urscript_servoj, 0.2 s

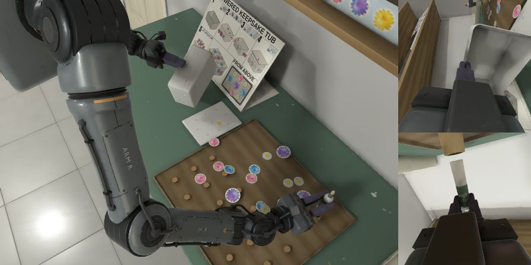R joints -24 32 0 68 30 26 -131, 389 -613 131, 95 -32 -5, 32 95 0, 21. L joints 34 45 -96 98 22 21 -64, 385 -2 220, 35 -94 -5, 25 14 -96, 2. Torso joints 606. Base. Camera -89 -655 923, 38 45 -81, 76 -66 -1
servoj([-0.4183, 0.5599, 0.0061, 1.1883, 0.5198, 0.4541, -2.2905]) # right
rq_move(197) # right
servoj([0.5988, 0.7782, -1.6741, 1.7187, 0.3824, 0.3750, -1.1238]) # left
rq_move(250) # left
set_torso([0.606])
set_base([0.000, 0.000, 0.0000])

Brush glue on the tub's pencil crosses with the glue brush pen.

servoj([-0.4129, 0.5578, 0.0042, 1.1789, 0.5186, 0.4597, -2.2891]) # right
rq_move(255) # right
servoj([0.5988, 0.7781, -1.6739, 1.7184, 0.3831, 0.3760, -1.1239]) # left
rq_move(254) # left
